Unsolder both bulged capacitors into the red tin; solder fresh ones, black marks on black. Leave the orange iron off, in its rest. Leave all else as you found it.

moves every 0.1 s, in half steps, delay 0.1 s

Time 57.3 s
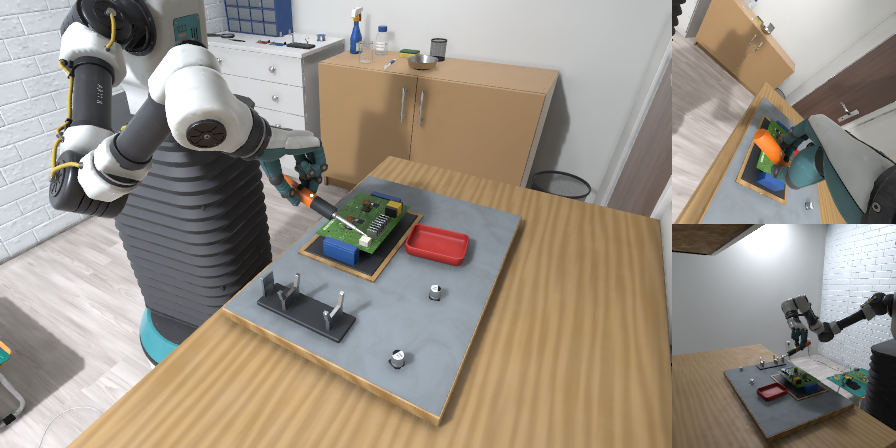C534 R485584391527596505556481581017t516529625i521561626m505561625r490540566l478539560e399581399

R503520390464496483500
R503522392466496484500
R503528398467498485500
R502538414471498487500
R500548448480498492500
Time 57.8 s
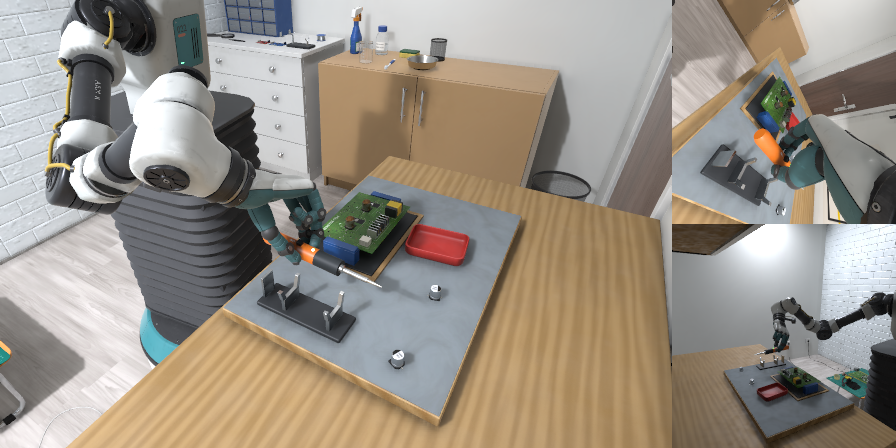C534 R486591363539590480552496585017t516529625i521561626m505561625r490540566l478539560e400577397

R499550480
R499540501
R499526504
R499512504
R499510504
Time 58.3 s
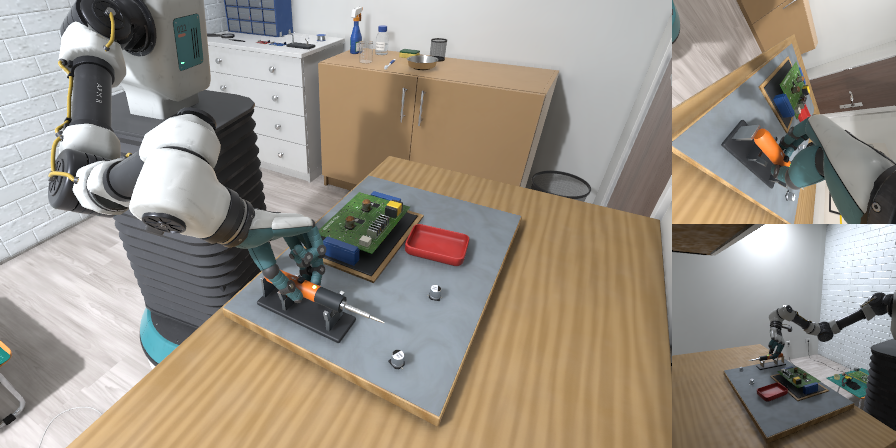C534 R486601358542587475552500586017t516529625i521561626m505561625r490540566l478539560e400580398

R497506503
hold
hold
hold
Rt499504499i500501499m499501500
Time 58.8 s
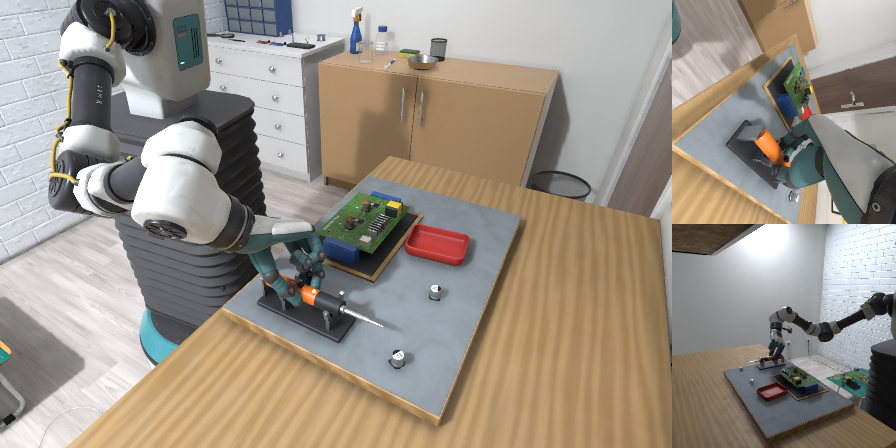C534 R486602358542587475552500586017t516529625i521561626m505561625r490540566l478539560e399581398

Rt500501500i500501500m499500500
Rt500499500m500501500
Rt500497500i500501500m501502500
Rt500495500i499504500m501504500
R500492503t500490499i500511499m501511499
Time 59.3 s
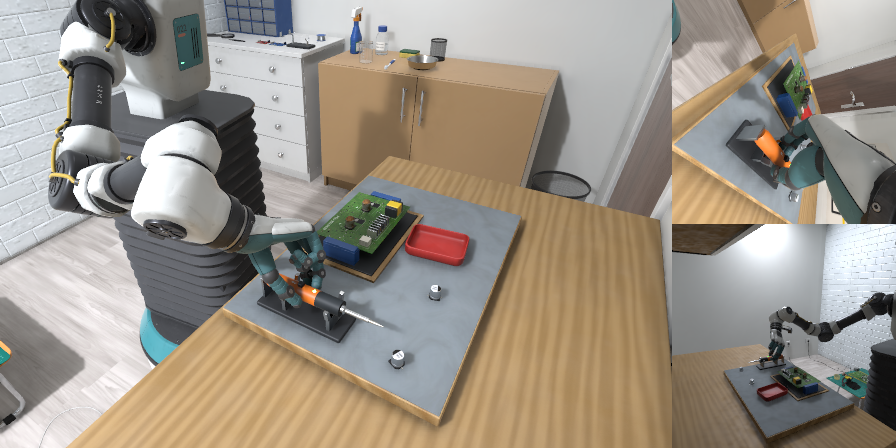C534 R486602358542587475552500586022t515527625i521564626m505564626r490540566l478539560e399581398

R500478503t500493499i502509500m501508500
R499462504t500497499i503505500
R500448506
R503444511
R512448522
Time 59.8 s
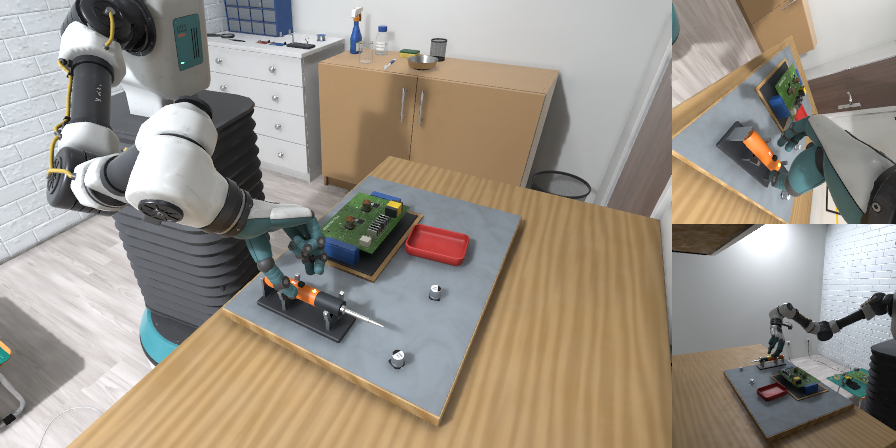C534 R486595359542587475552500586037t515520624i523573626m506573626r490540566l478539560e400579397

R515460531
R512478525
R505488513
hold
R499496501
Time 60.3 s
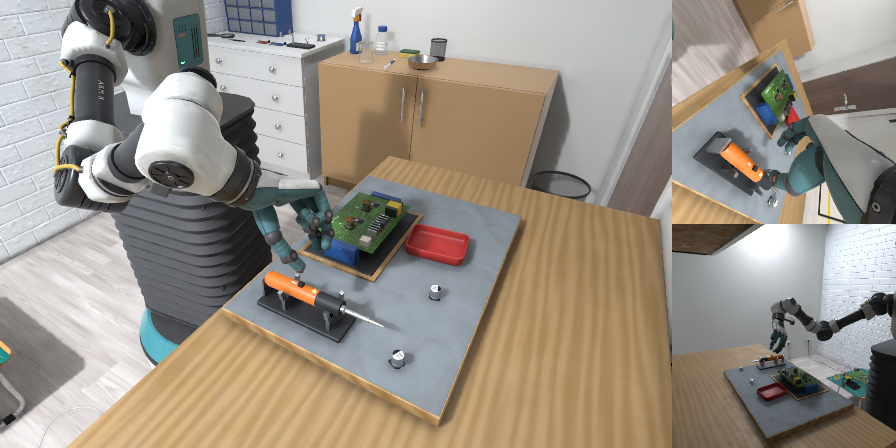C534 R489589363542587475552500586037t515521624i524573626m506573626r490540566l478539560e403578398

hold
Ri500502500m500499499
Rt500493501i499510501m500490495
Rt500481502i496521501m499478479
Rt500472500i495527499m500472459
Rt500474498i494523497m500481459
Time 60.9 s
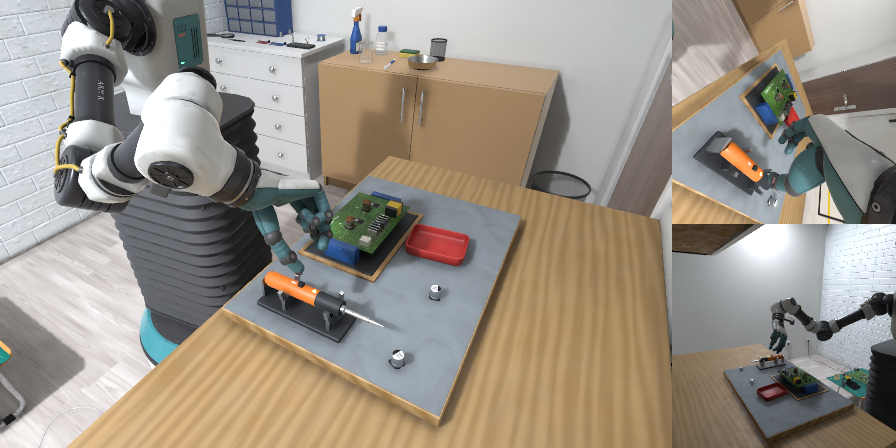C534 R489589363542587475552500586044t515514626i522583627m506562619r490540566l478539560e403578398

Ri495513497m501493474
Rm501500488
hold
Rm500500497
Rm500500498
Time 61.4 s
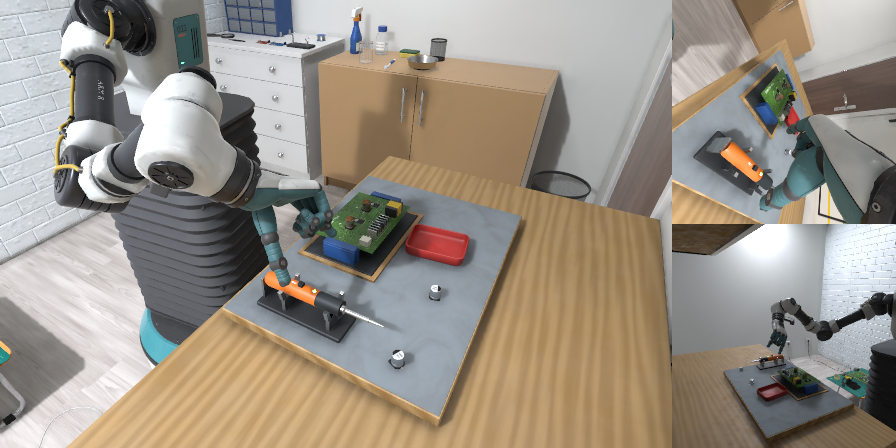C534 R489589363542587475552500586071t515488623i516606624m506544576r490540566l478539560e403578398

hold
R499496504t500506502i500494502
R503492520499500499500t500518502i500483502
R508488538498500496500t500517501
R514486558497500494500i500489500
R518486569496500493500t499509499i499492499
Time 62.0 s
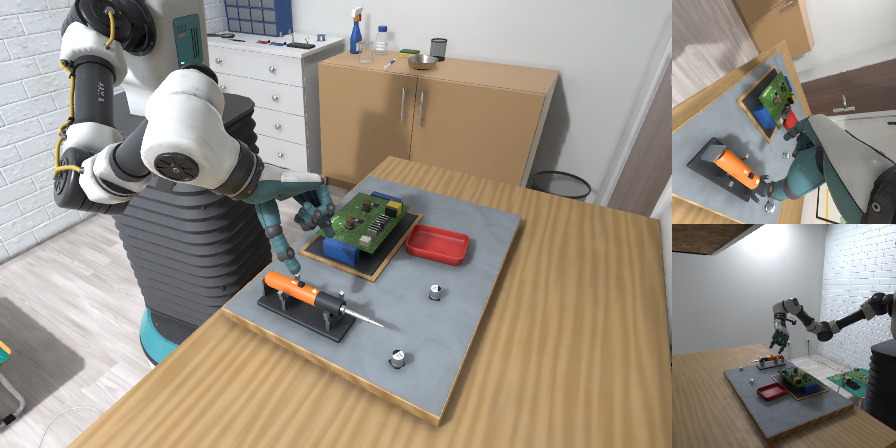C534 R490588367543587474552500586047t516504625i516589626m506544574r490540566l478539560e402579398

R521488577496500493500t499514500i499490500
R519492576496500493500t500514500i500489500
R519496573497500494500t500512500i500488500
R519500567497500494500t500509500i500489500
R517506566497500494500t501504499i501492499r500500499l500500499
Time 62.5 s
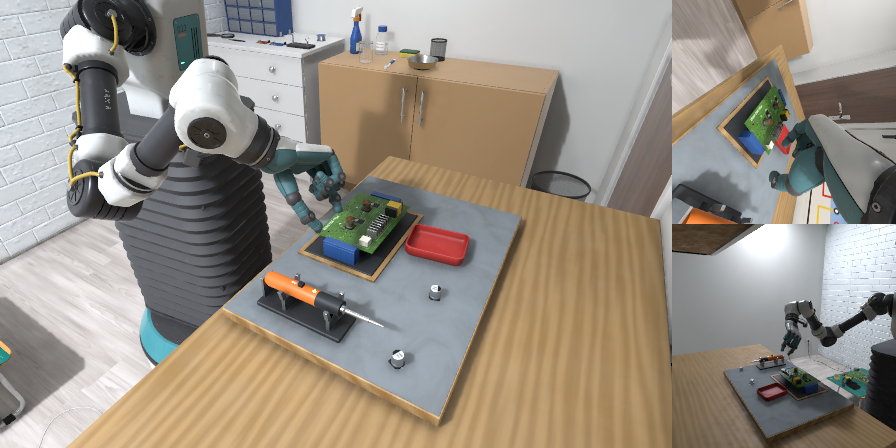C534 R495587384547583471552500585023t515521624i515575626m506544574r490540566l478539560e402587403

R516512562497500494500t500499500i500497500r500499500l501500500
R513518559497500494500t501504499i501493498r500500499
R514522555497500494500t501517496i502481495m500500498r500500498l500500498
R513524551497500494500t500501500i500498500m500500501r500501500l500500501
R511522544t501510498i501491498m500500499r500500499l500500499
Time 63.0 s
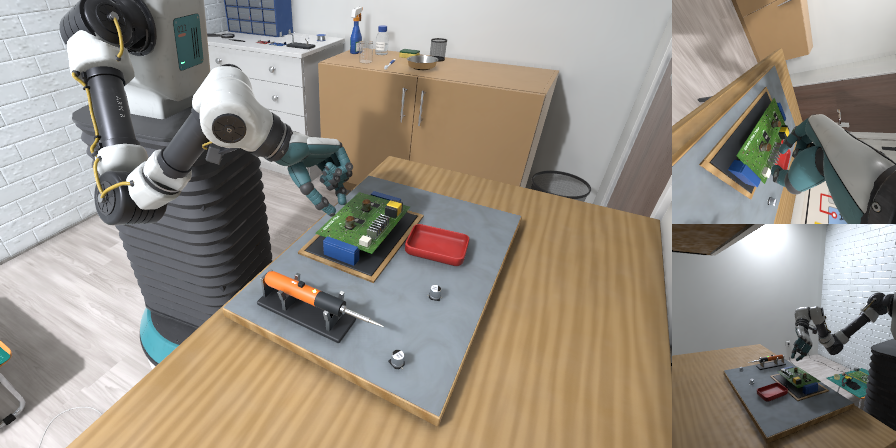C534 R499591398551580469552500585004t516532622i517558623m506544573r490540565l479539558e405596414

R508514529t499492502i498511503m500500501r500500502l500500501
R503506514
R500498506499500499500r500500501
hold
R499496501
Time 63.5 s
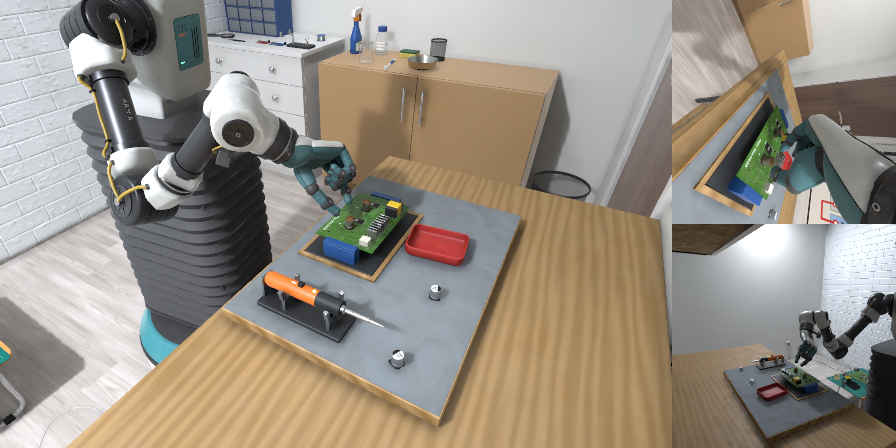C534 R500594402552579468552500585015t515526624i515567625m506544574r490540566l478539559e407601421

Ri500501500
R503504500
R513518495
R518530492
R515532492
R510524495
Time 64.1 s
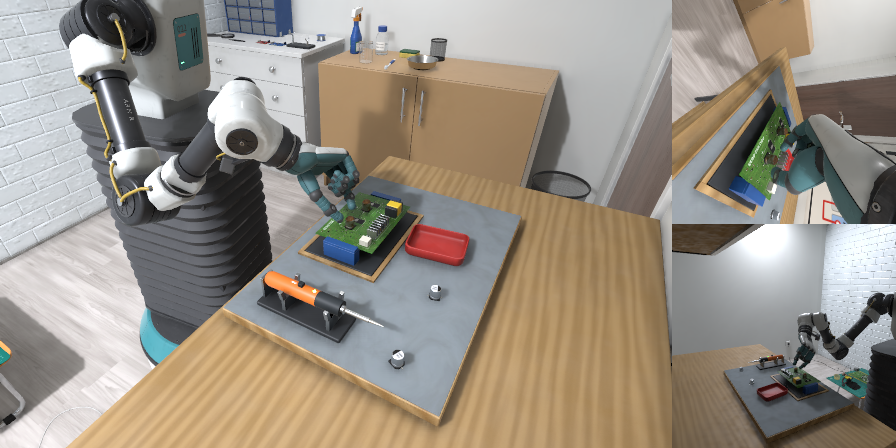C534 R502598401552579468552500585016t515525624i515568626m506544574r490540566l478539559e408602422

R503512500
hold
hold
hold
R500496503501500501500t500503500i500496500
